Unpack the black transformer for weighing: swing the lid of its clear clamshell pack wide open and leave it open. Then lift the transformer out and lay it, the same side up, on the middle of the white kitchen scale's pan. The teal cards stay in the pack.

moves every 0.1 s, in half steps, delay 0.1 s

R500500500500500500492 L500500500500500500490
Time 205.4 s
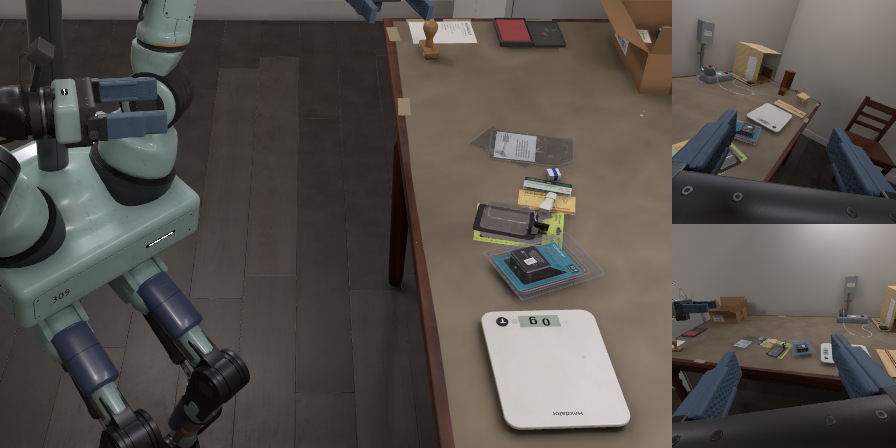C539 R444670526596507526527488405094e318660539 L527683618540507409410485459094e444647638

R507506500 L507506493503494502500
R518516498501500503500 L519514482510486507500
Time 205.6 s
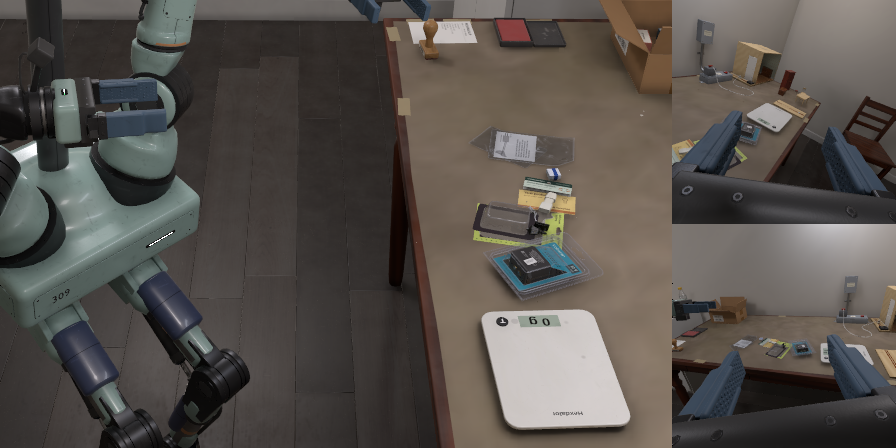C539 R444670526596507526527488405086e318660539 L527683618540507409410485459084e444647638

R537532495 L531524468516476513500
R555550493501502506500 L540532457521470516500
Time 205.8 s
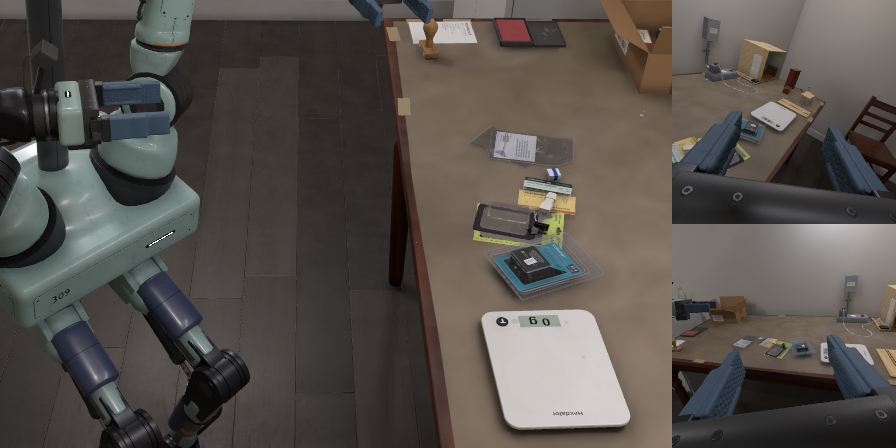C539 R446671526596508526527488405086e319659538 L529685616544511411412484455084e443647638

R570562491502504508500 L545536453524466518500
R579570489502504508500 L546538451525464516500
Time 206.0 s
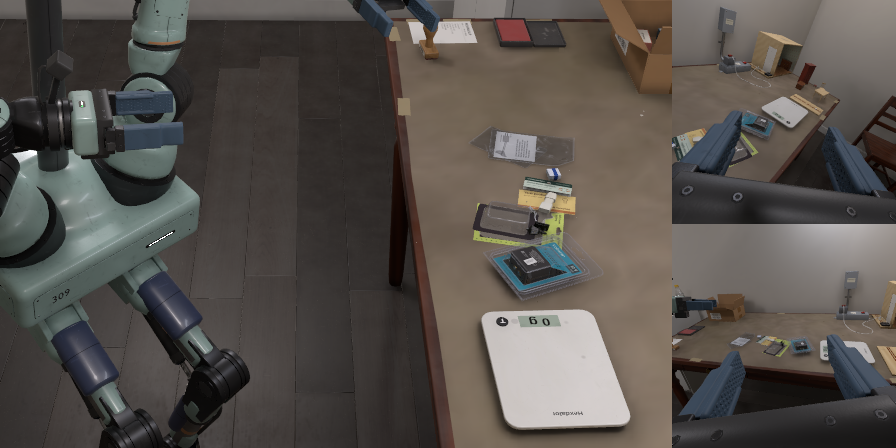C539 R450676526596509526527489404086e322658534 L532687613551518416418483446084e439646638

R583572487501504510500 L547538450523462515500
R583574487502504508500 L545542446521460516500
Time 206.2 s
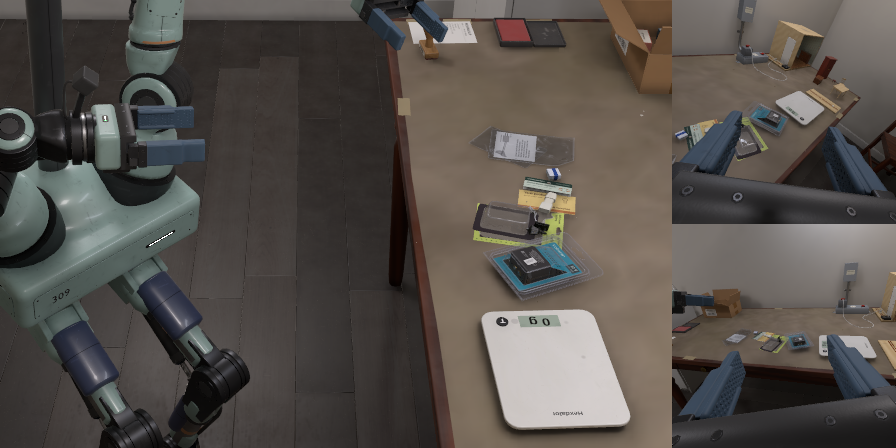C539 R457681525596511525526490404086e329656530 L536690608558527423424484437084e436645637

R583574487502504508500 L547544442521460516500
R583574490502504508500 L548546441519458515500
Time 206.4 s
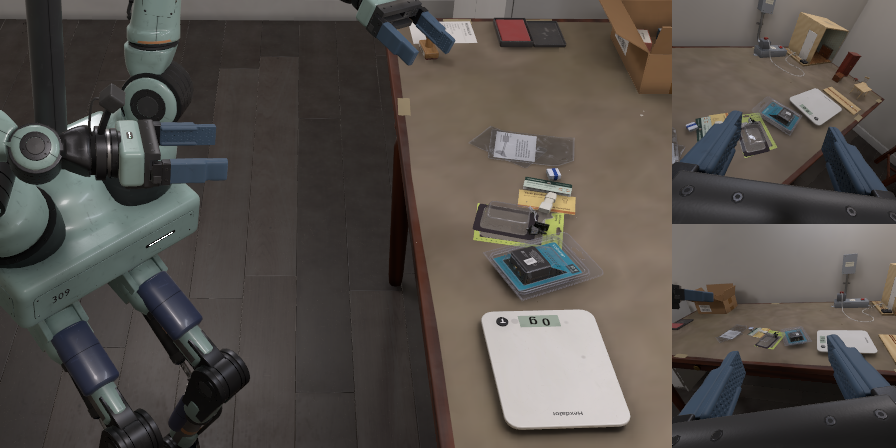C539 R464688523596514524526491404086e338653527 L540694604565534432433485427084e433645636

R584574488502504508500 L549546439519458515500
R584574488501504510500 L547548435517458514500
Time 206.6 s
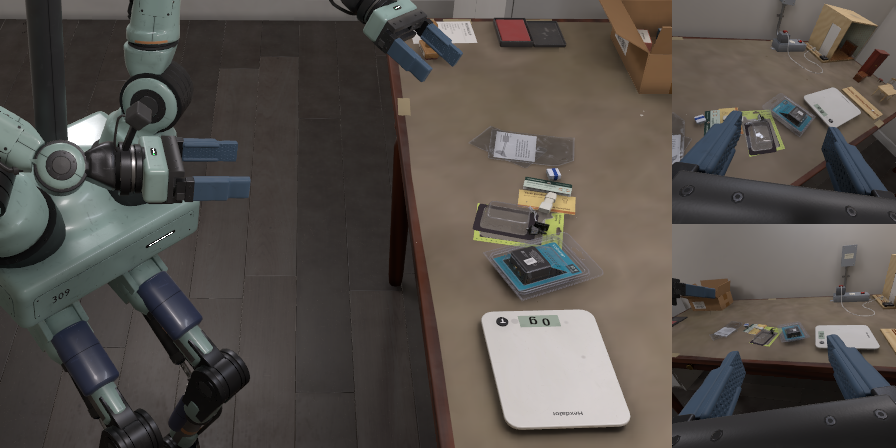C539 R471694523596516523525492403086e347651525 L544698598571540443443486419084e433645635

R583574487502504508500 L547550432516458515500
R581574489502504508500 L548552431515458514500
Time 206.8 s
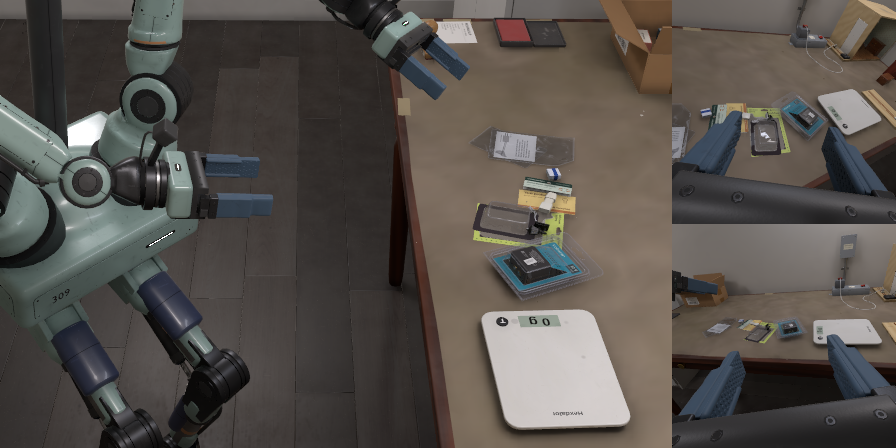C539 R478700522596519523524493403086e358650524 L548702593576546454453489412084e435645634

R581574489502504508500 L547552428515456514500
R584572488502504508500 L546554425513456513500
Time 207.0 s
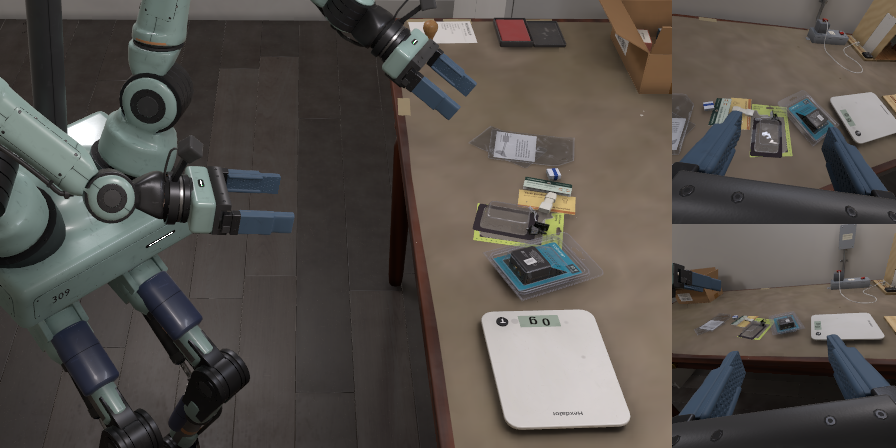C539 R485707521595521522523494403086e368651523 L552706587579551465465491407084e440645632

R584572488501504510500 L545556420512456515500
R584574488501504510500 L545558417509458515500
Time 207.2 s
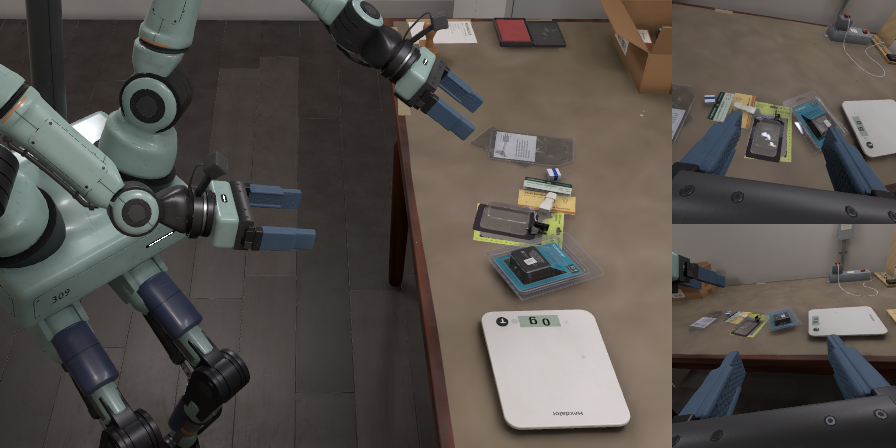C539 R493713520595523521523496403086e377652522 L556711580580555478478493403084e448647629

R581574489502504508500 L547558414507456514500
R581574489502504508500 L545560412505456515500
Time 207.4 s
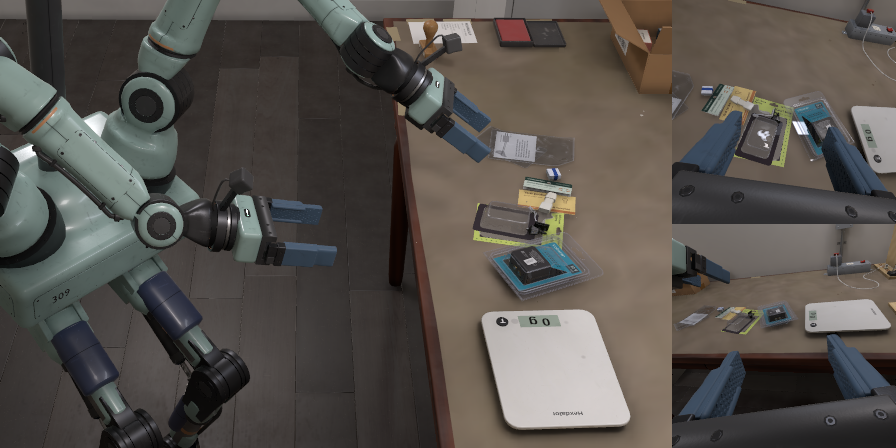C539 R500719518594526520522496402086e387654522 L560715573580559489490495401084e458650626

R581572489502504508500 L544562407505456515500
R583572490502504508500 L543564404503456517500
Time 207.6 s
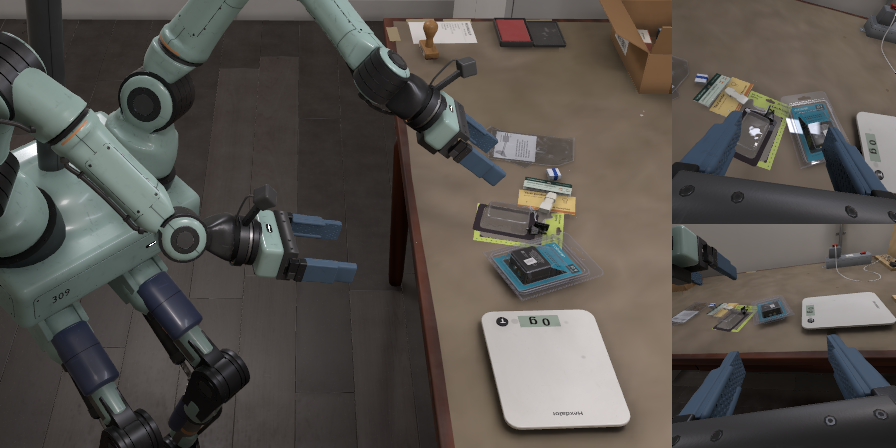C539 R507725518594528519521498402086e395658521 L564721565578563500503496400084e469657620

R579570489502504508500 L541564405503458517500
R573566490500504507500 L539564408502460516500
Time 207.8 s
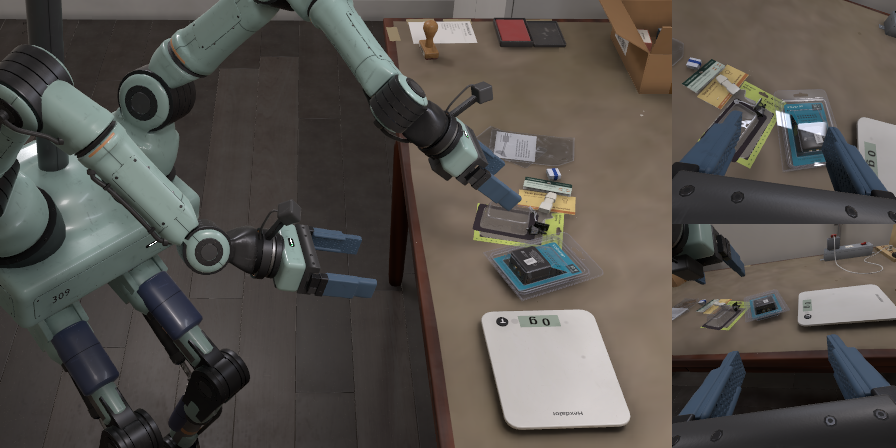C539 R514731517593530519520499402086e403662521 L568726557574567510516497401084e479665612

R563556491500504507500 L533556416500466512500
R549544494e551542510 L528546432499474509500
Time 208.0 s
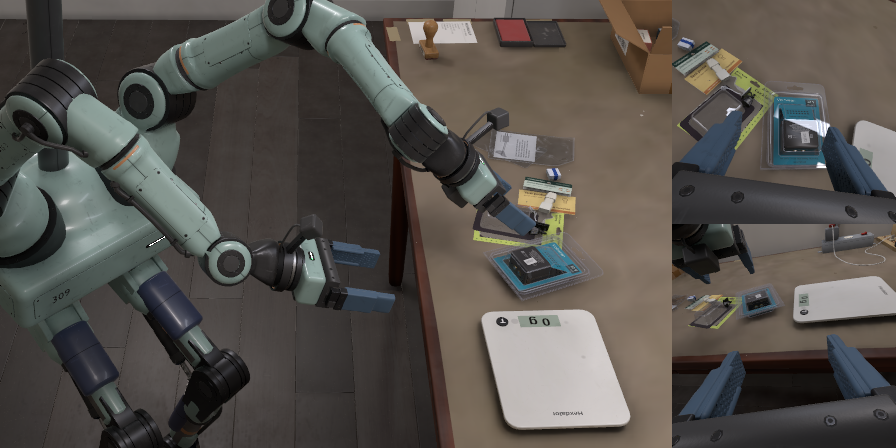C539 R520737516593532518519499402086e410667521 L571731549569570519528499404084e486675601

R534530496501502503500 L519530453498482506500
R518516498 L511516476499490504500
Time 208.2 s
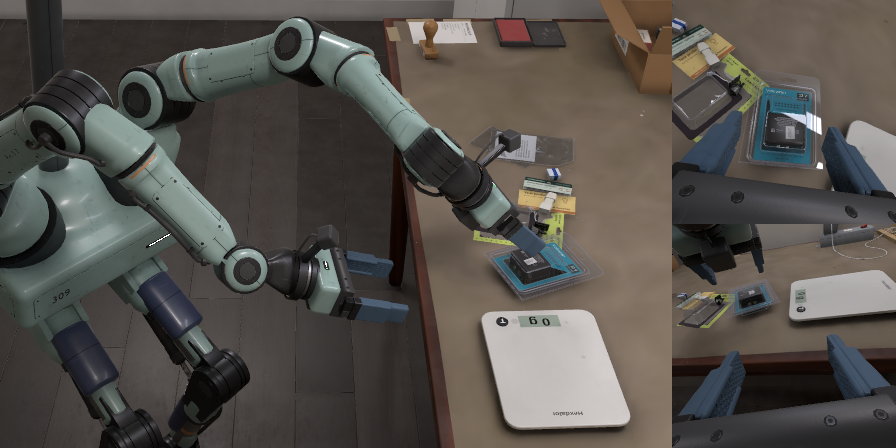C539 R524741515593534517518500402086e415671522 L573735543565572524535500406084e489685590

hold
L501500498
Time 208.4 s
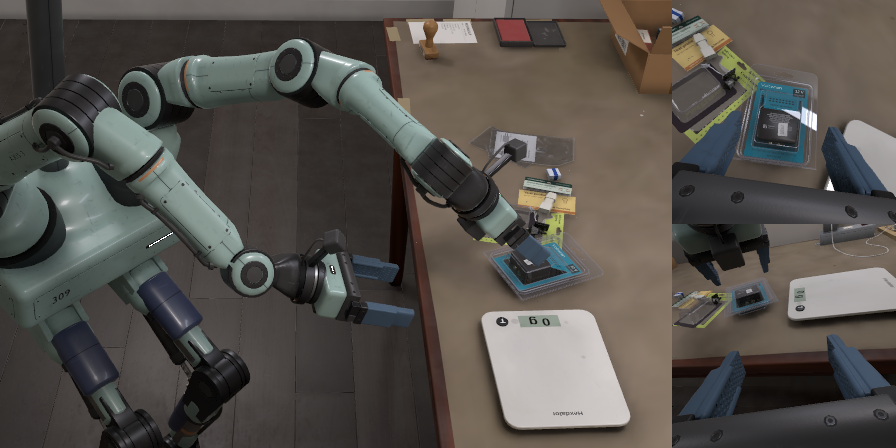C539 R526742515593534517518500402086e417673523 L574737541563573526538500407084e489691585

hold
hold
L508512505498500499497
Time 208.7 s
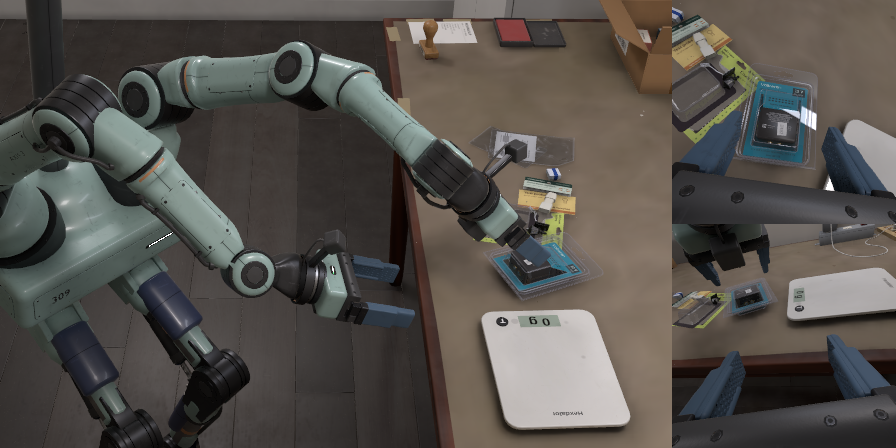C539 R526742515593534517518500402086e417673523 L574737541563573526538500407084e489692584

L514526512498498499497
L522546517
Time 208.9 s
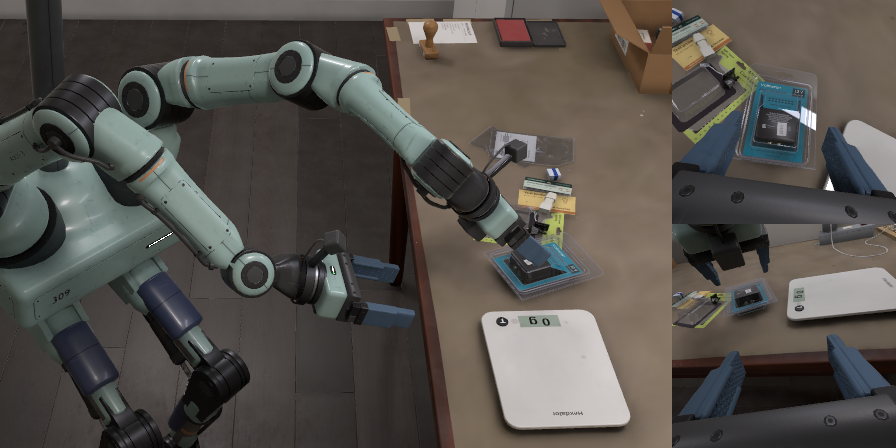C539 R526742515593534517518500402086e417673523 L574737541563573526538500407082e489692584

L527556518
L523554515
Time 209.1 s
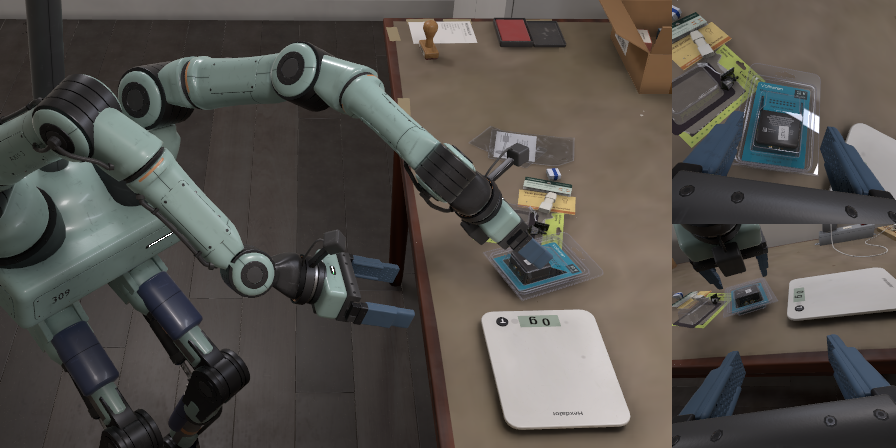C539 R526742515593534517518500402086e417673523 L576740543563573526538499408081e490693585

L518546512
L510526507
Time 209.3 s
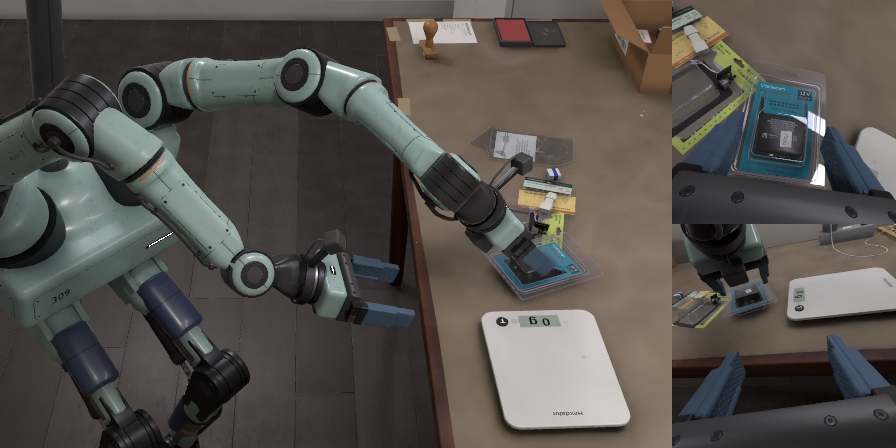C539 R526742515593534517518500402086e417673523 L578745544563573526539500408081e491696585

L506514502
hold
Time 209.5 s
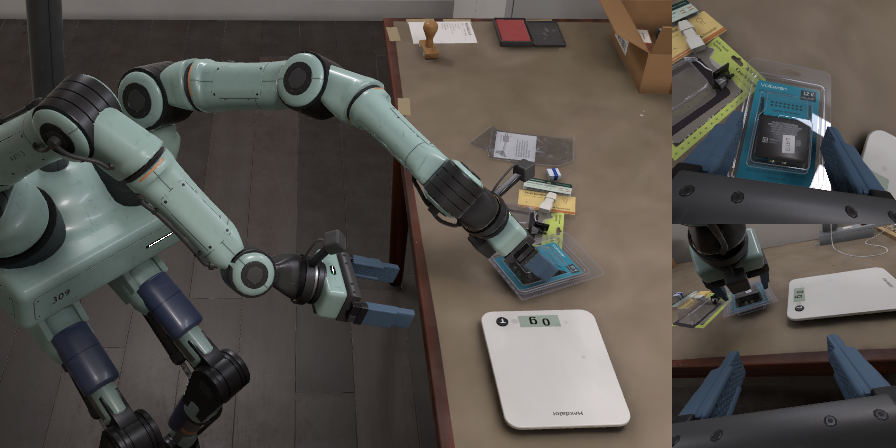C539 R526742515593534517518500402086e417673523 L579748545563573526539499408081e492697585

L502500501500500500496
hold
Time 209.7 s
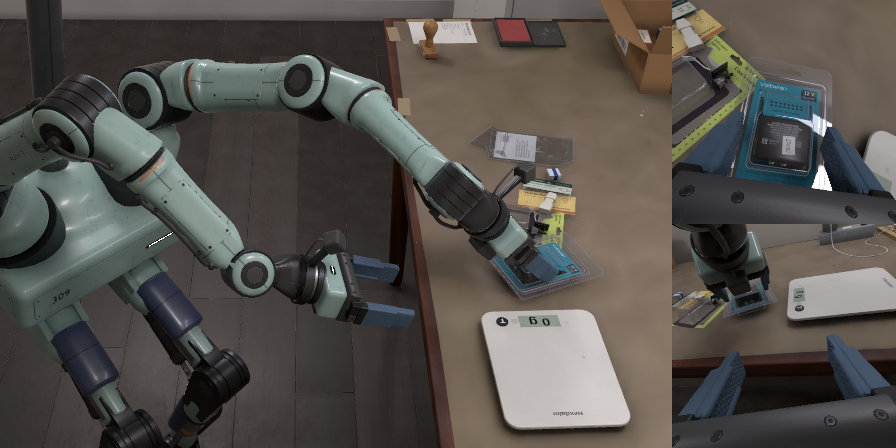C539 R526742515593534517518500402086e417673523 L579749545563573526538499408081e492698585

L500498500500500500496
L500500500
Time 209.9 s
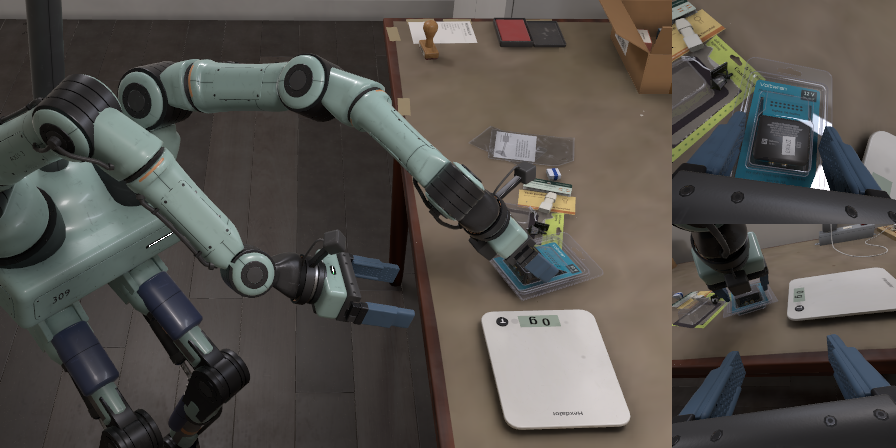C539 R526742515593534517518500402086e417673523 L579749545563573526538499408077e492698585

L500500500500500500496
hold
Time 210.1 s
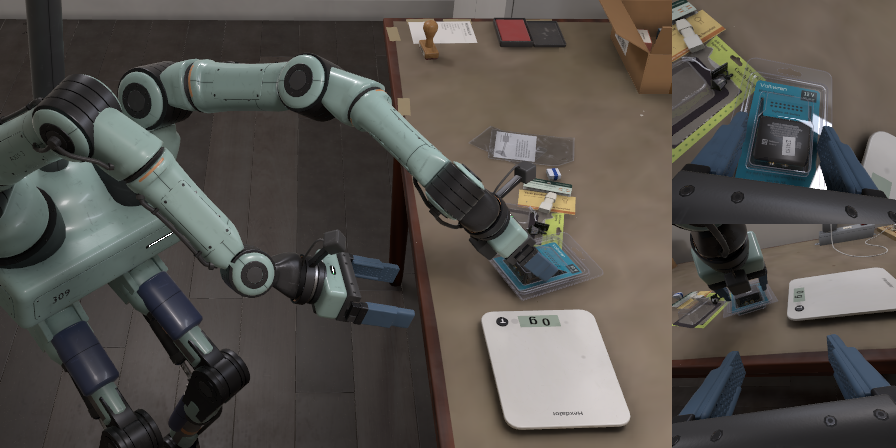C539 R526742515593534517518500402086e417673523 L579749545563573526538499408073e492698585

L500500500500500500496
hold
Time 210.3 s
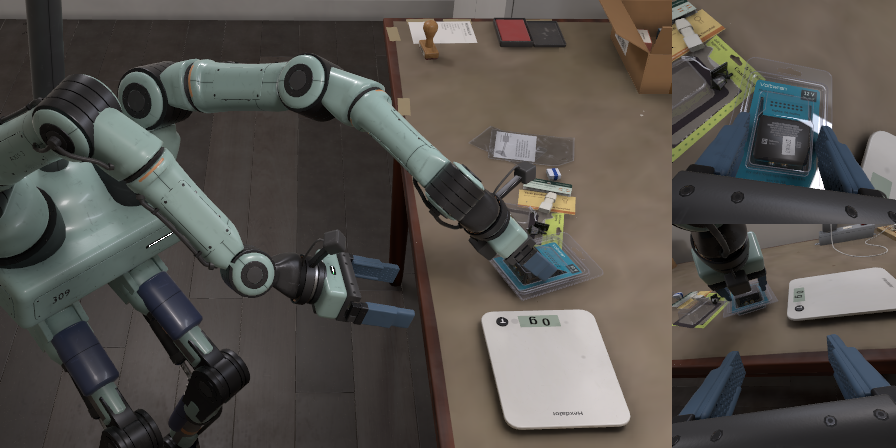C539 R526742515593534517518500402086e417673523 L579749545563573526538499408069e492698585

L500500500500500500496
hold
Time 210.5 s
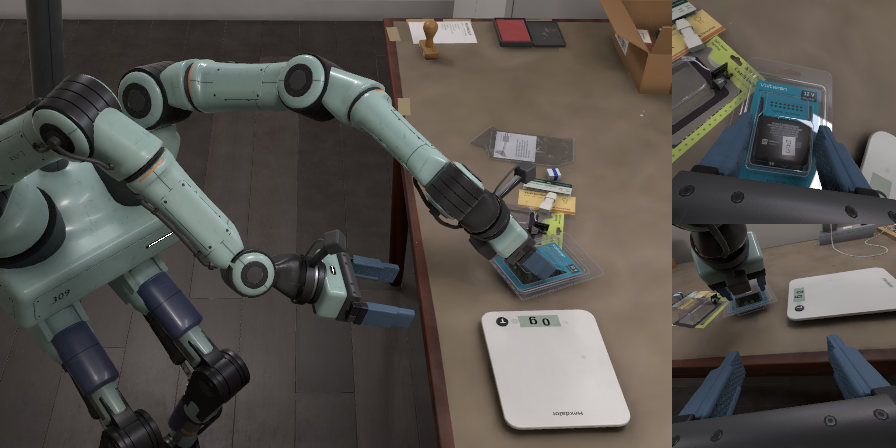C539 R526742515593534517518500402086e417673523 L579749545563573526538499408065e492698585

L500500500500500500496
hold
L500500500500500500496
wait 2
L487500498500502500500
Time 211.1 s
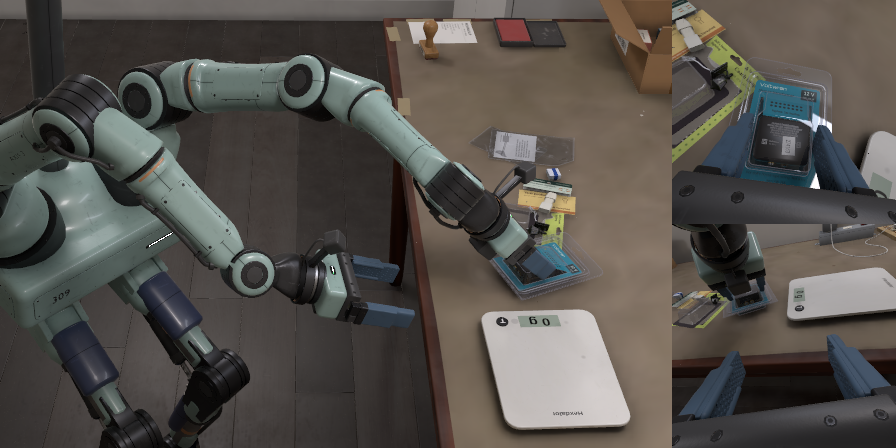C539 R526742515593534517518500402086e417673523 L579749545563573526538499408062e492698585

L472500496500506500500
L451500492500510500500
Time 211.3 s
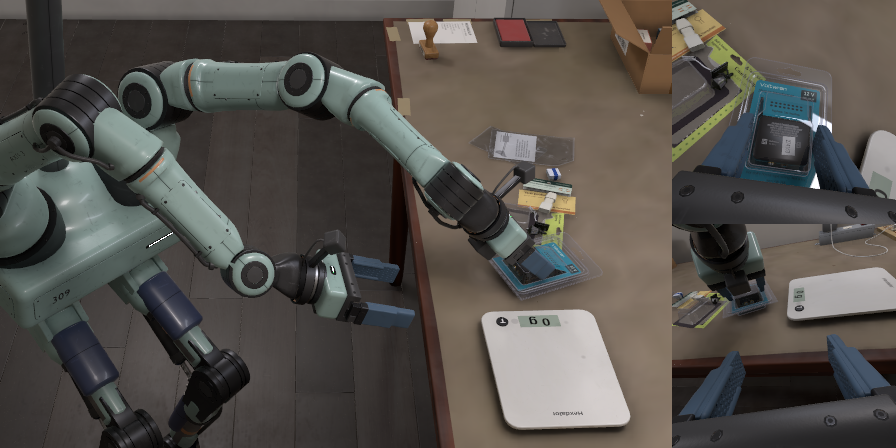C539 R526742515593534517518500402086e417673523 L579749545563573526538499407062e492697585

L437500490500514500500
L427500488500518500500
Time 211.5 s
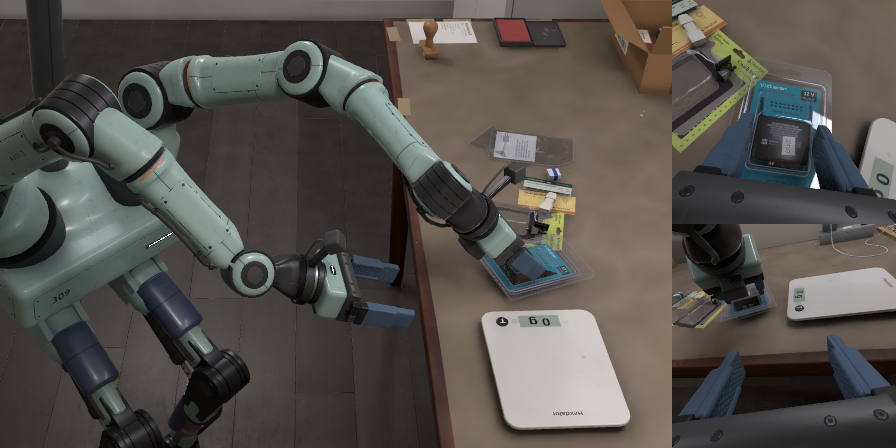C539 R526742515593534517518500402086e417673523 L574749544564573523535499406062e492693588

L424500489500518500500
L424500489500518500500
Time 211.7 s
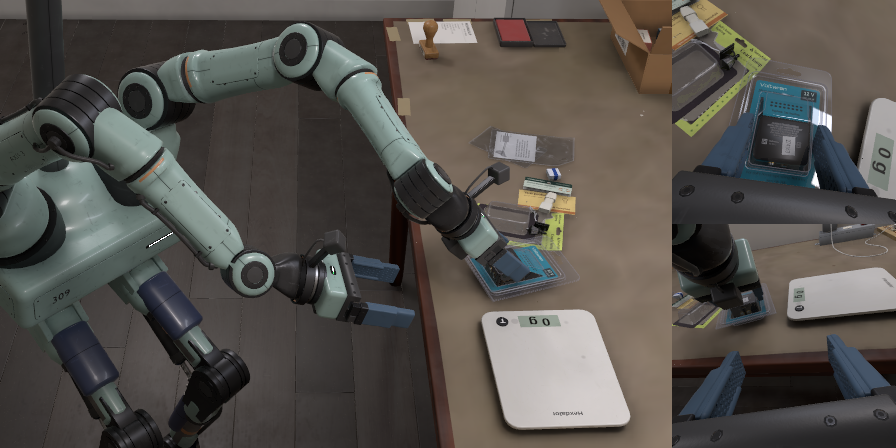C539 R526742515593534517518500402086e417673523 L568749543566573520530499405062e490688591

L428500489500516500500
L437500490502514501500
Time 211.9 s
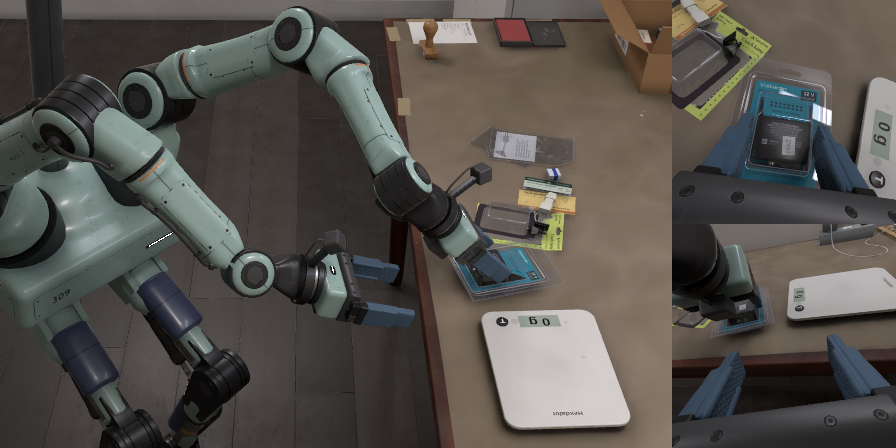C539 R526742515593534517518500402086e417673523 L562749542567573516525499403062e489683594

L452500493502512501500
L471500493e497488512
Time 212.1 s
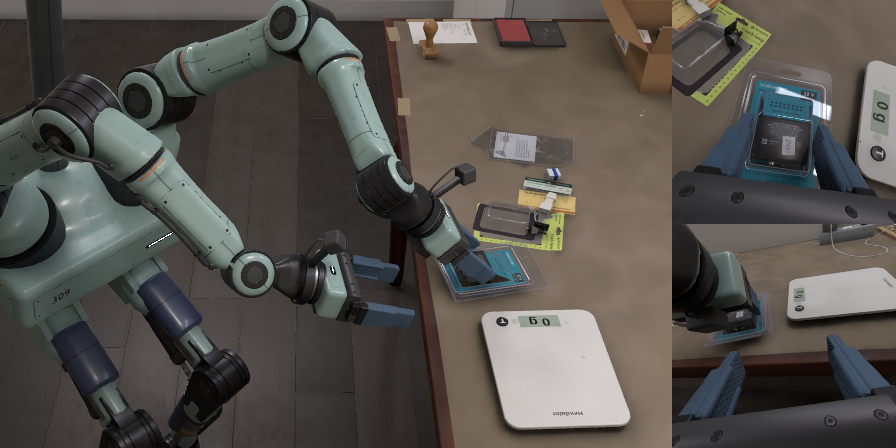C539 R526742515593534517518500402086e417673523 L557749541567573514521500402062e487679596

hold
hold
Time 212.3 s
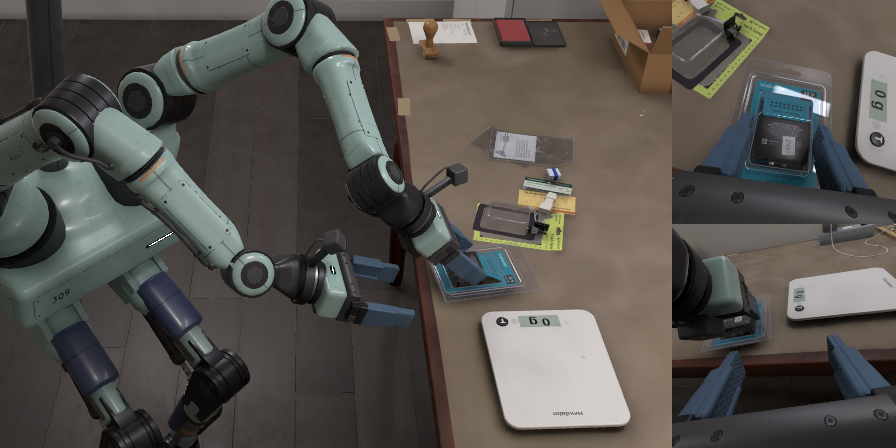C539 R526742515593534517518500402086e417673523 L554749541567573512518500402062e486677597

hold
hold
R500500500500500500492 L500500500500500500514
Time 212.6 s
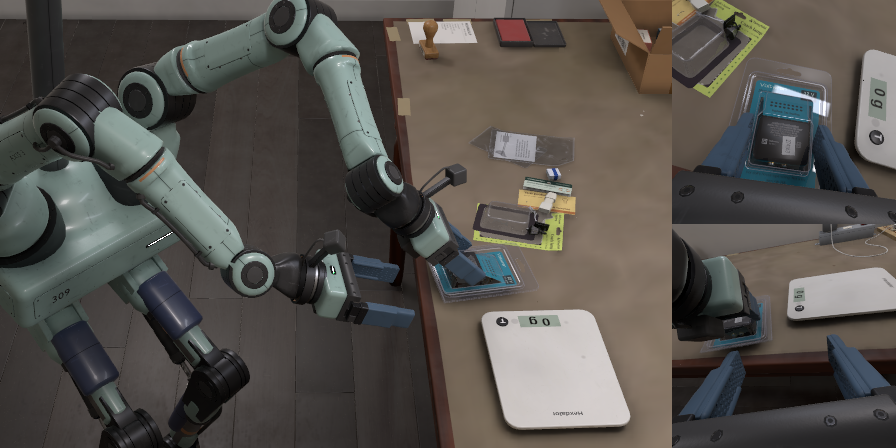C539 R526742515593534517518500402086e417673523 L554749541567573513518500402062e487678597

hold
hold
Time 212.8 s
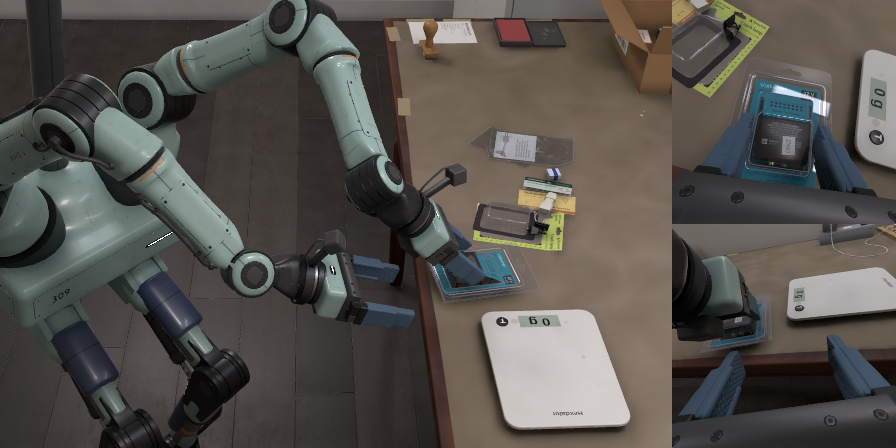C539 R526742515593534517518500402084e417673523 L554749541567573512518500402071e487678597

hold
L500498500
L500482500
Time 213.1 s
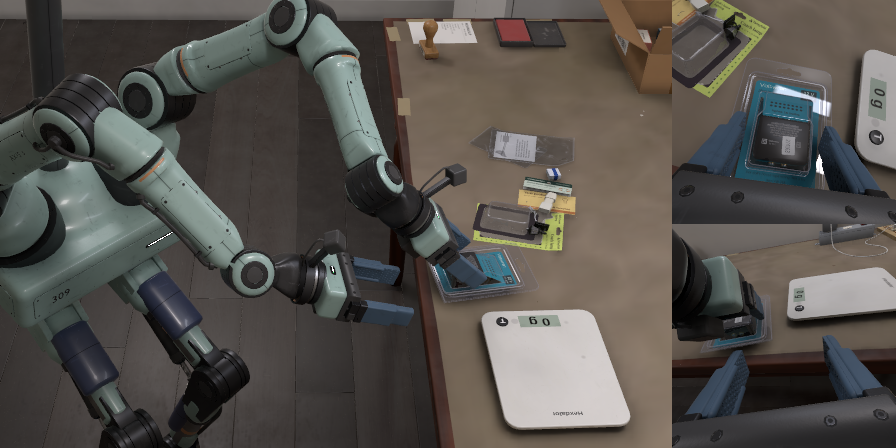C539 R526742515593534517518500402078e417673523 L554749541568573512518500402076e487678597

L501466503496500502500
L505462510487504508500
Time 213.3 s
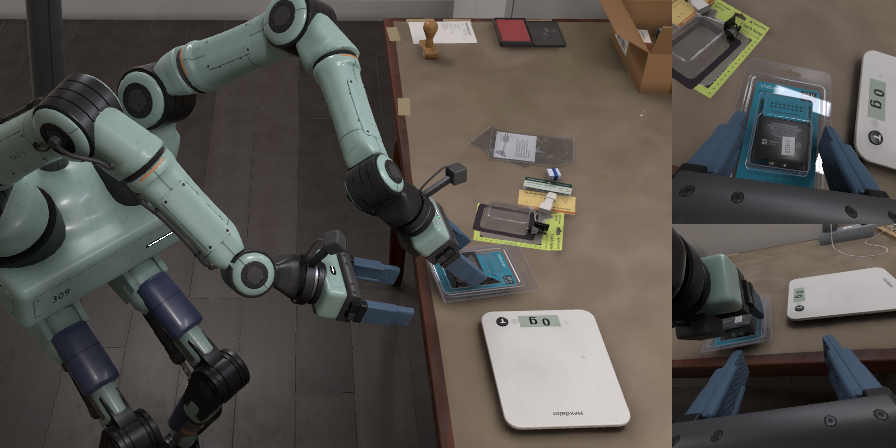C539 R526742515593534517518500402078e417673523 L554747541567573512518500402076e487677597

R501500503 L512470522476508515500
R510500514 L517484528468512520500
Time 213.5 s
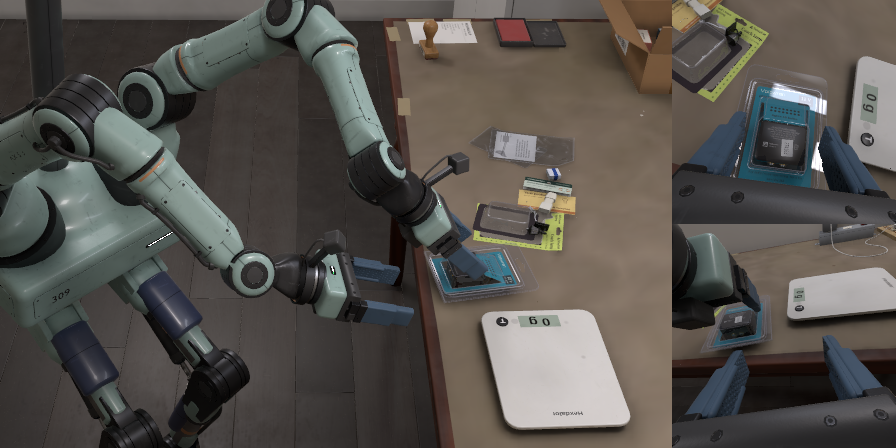C539 R526742515593534517518500402078e417673523 L554744542566575509518497402076e486675599

R522500531 L518492531463512524492
R540500555 L516498530462514525500
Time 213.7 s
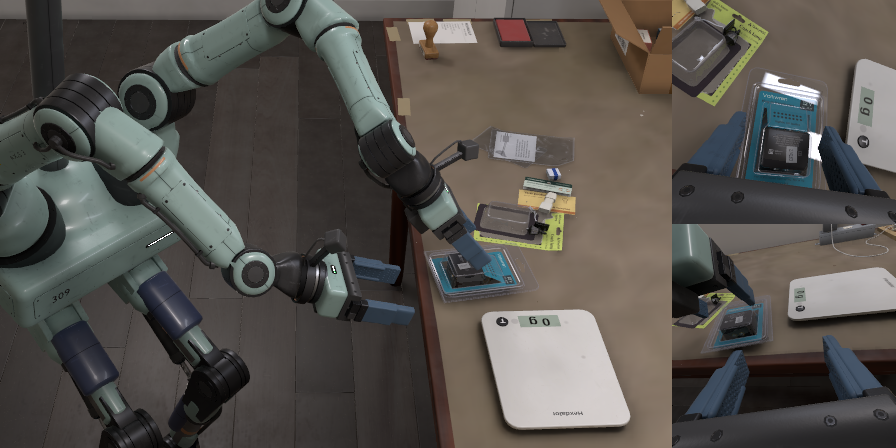C539 R526742516593534517518500402078e417673523 L556743544561579499514488402072e485673605

R553500576 L515502531462514525492
R564500589 L515504531460514524500
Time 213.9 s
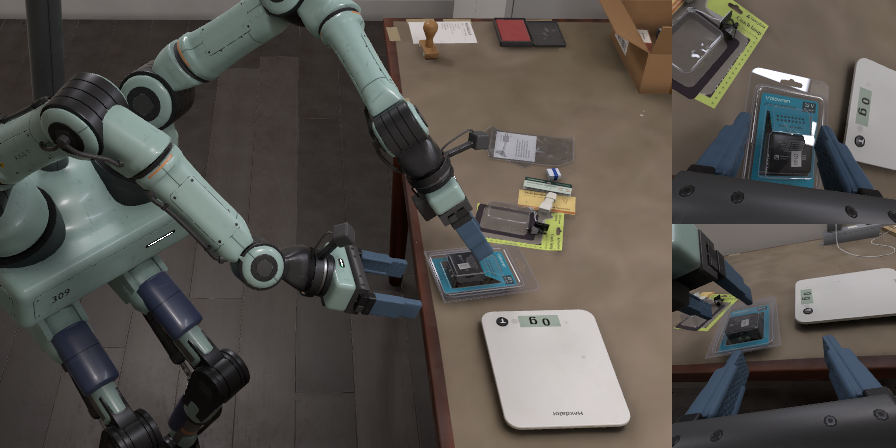C539 R530742520593534517518500402078e419674524 L557743547555583488512478403060e485671611

R570500594 L517508533460512524492
R576506585501500503500 L518510531460512524500
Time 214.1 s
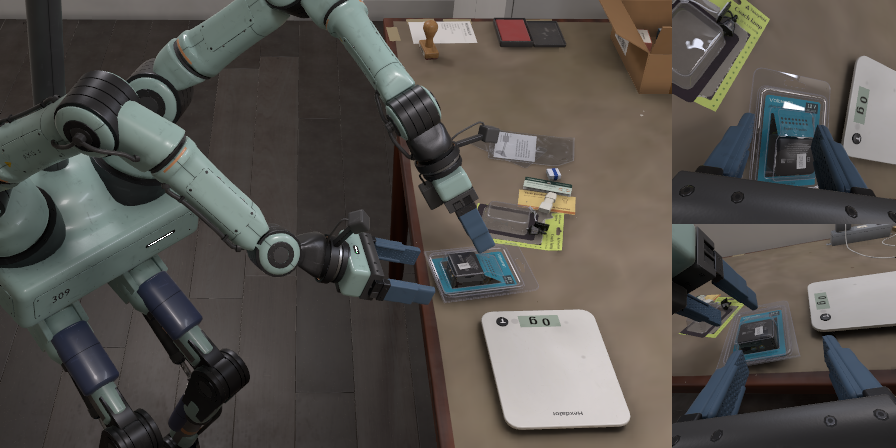C539 R535742528593534517518500402078e422675528 L558743549548585477510468406052e484670616

R582512572 L518512531460514524492
R586522551 L516514530460514524500e531554580
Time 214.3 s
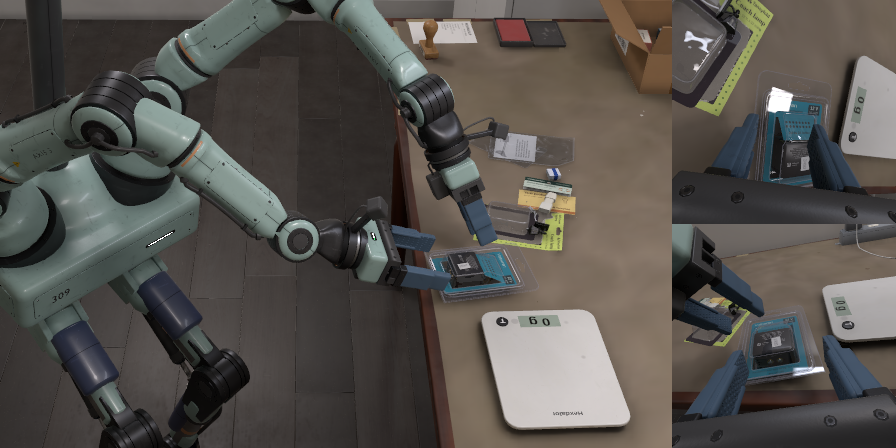C539 R542743535592535517518500402078e426678533 L560744552541585465510459410044e485671622

R582526535 L516512530460514524492e537574589
R570526517 L515512531462514525500e541596594
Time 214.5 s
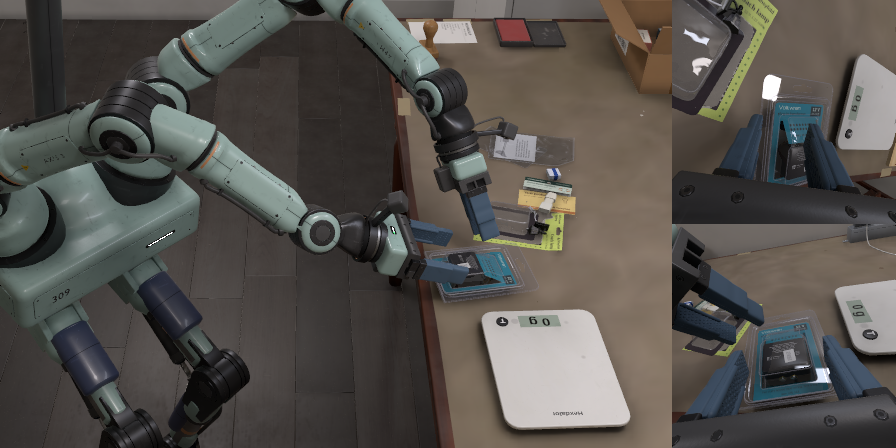C539 R549745540592535517518500402078e431683535 L561745554533583454509449414036e488674628

R554520509 L516512534463514524492e541612591
R532512502 L515522531464512522500e535620578
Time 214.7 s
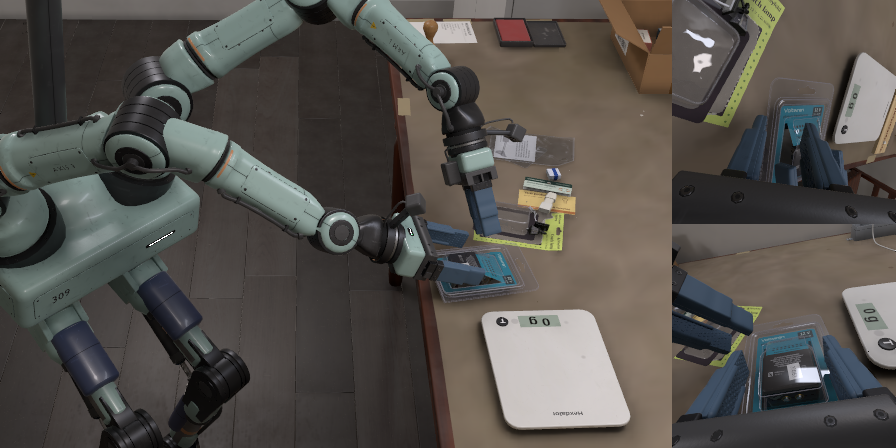C539 R555747542592535517518500402078e435689536 L562746557525579444510441420028e491682636

R514506500499500497495 L513532528469510518492e528616559
L509540515478506512500e522594536
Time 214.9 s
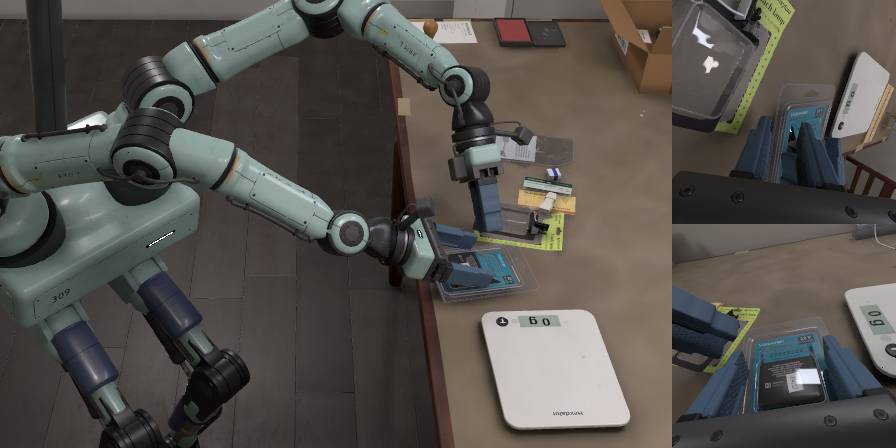C539 R558748542592535517518500402074e437694536 L564748560518574436511433426020e495692643

L504540505490504505492e516570520
L501530498
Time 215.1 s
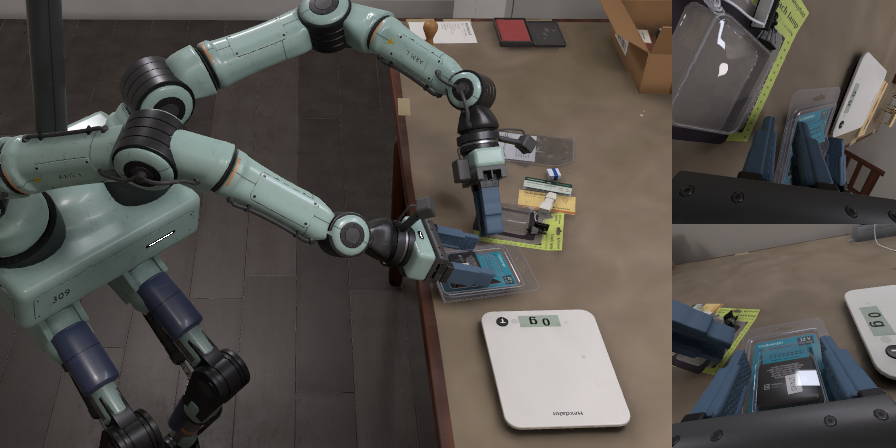C539 R558748542592534517518500402073e437695536 L565751562514571431512429430012e497701647

R500500500 L499516497500500500495
hold
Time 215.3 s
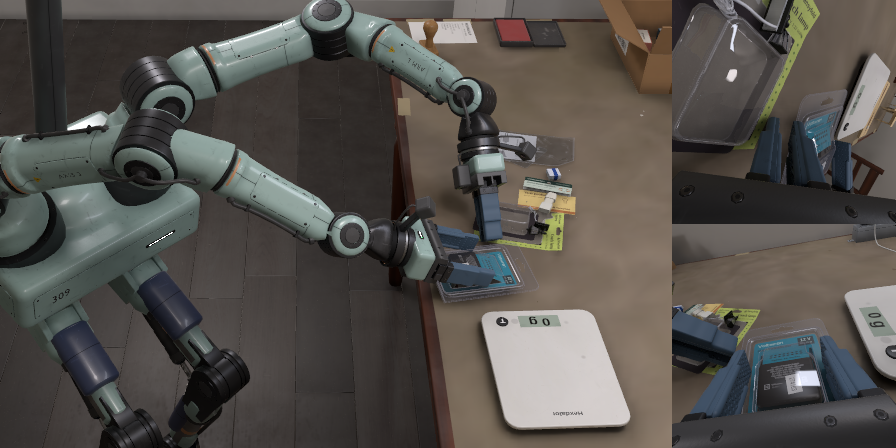C539 R558748542592534517518500402073e437694536 L565754561514570430512429431005e498705648

R500500500500500500492 L498500499500500500497
L500500500
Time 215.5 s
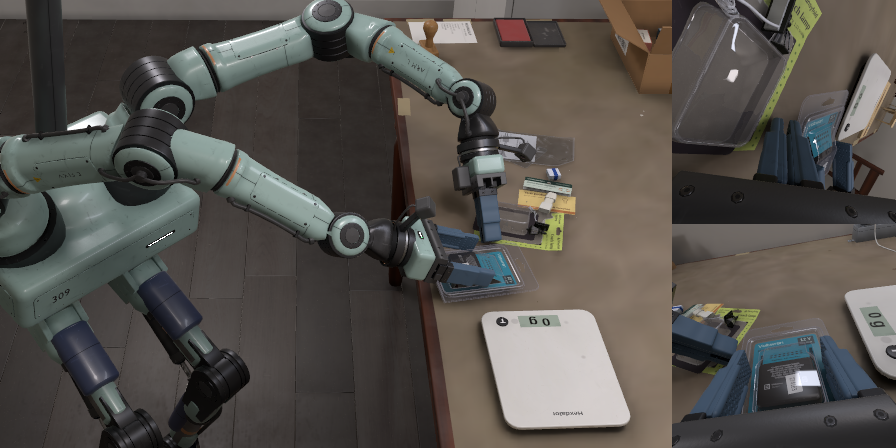C539 R558748542592534517518500402073e437694536 L565754561514570430512429431000e498706648

R500500500500500500492
hold
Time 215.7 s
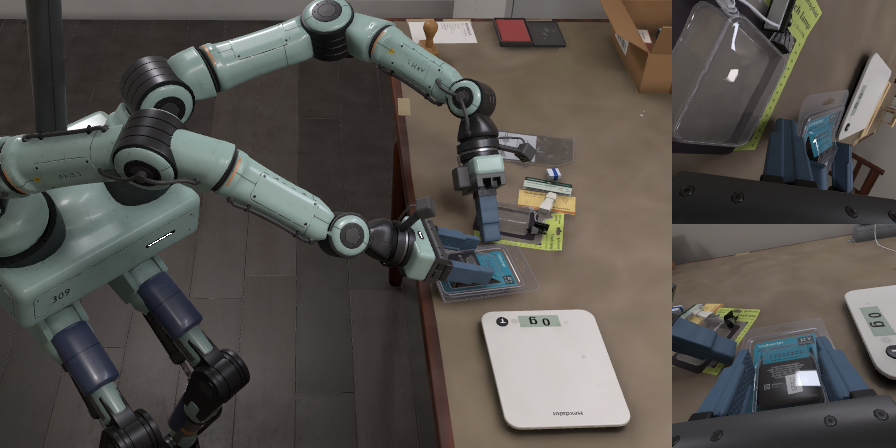C539 R558748542592534517518500402063e437694536 L565754561514570430512429431000e498706648

hold
hold
R500500500500500500492 L501502496
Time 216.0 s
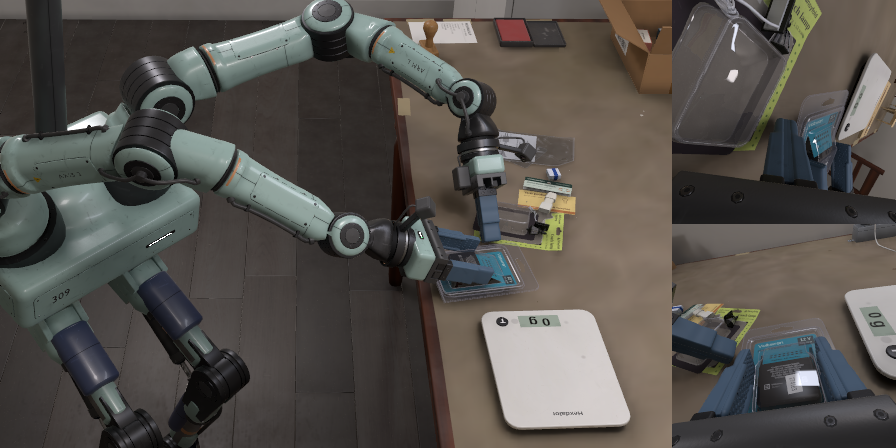C539 R558748542592534517518500402063e437694536 L565754561514570430512429431000e498706648

L502502494
R501500503 L502502489
